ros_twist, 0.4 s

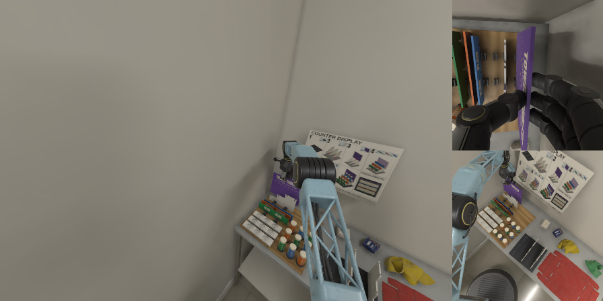R 996 -80 254, 14 -11 -98, 81 -56 18, 0, tips 0 -12 175, 30 10 178, 0 10 177, -30 10 178. Base. Camera 32 219 952, 88 14 -46, 16 -99 0

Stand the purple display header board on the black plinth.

twist: {linear: {x: 0.001, y: 0.001, z: 0.021}, angular: {x: 0.00, y: 0.00, z: 0.00}}
gripper: {position: 0.000}
thumb: {thumb_x: 0.000, thumb_y: 0.000, thumb_z: 0.000}
index: {index_x: 0.000, index_y: 0.000, index_z: 0.000}
middle: {middle_x: 0.000, middle_y: 0.000, middle_z: 0.000}
ring: {ring_x: 0.000, ring_y: 0.000, ring_z: 0.000}
cmd_vel: {linear: {x: 0.000, y: 0.000}, angular: {z: 0.000}}
